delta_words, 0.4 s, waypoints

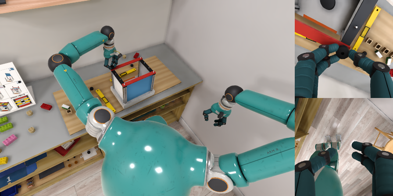R 399 737 432, 0 100 3, 93 1 -38, 31, tips 0 -25 145, 12 23 147, -12 23 147. L -172 737 806, 0 100 0, -52 0 -86, 15, tips 0 16 145, 12 -17 146, -12 -15 145. Base. Camera 1001, 6 79 61, 100 -8 0

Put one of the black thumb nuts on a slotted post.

R right 0 tipaway 0 close 1t500501500i500499500m500499499 L up 1 ccw 14 open 6t500502500i500496500m500496500 B501500500
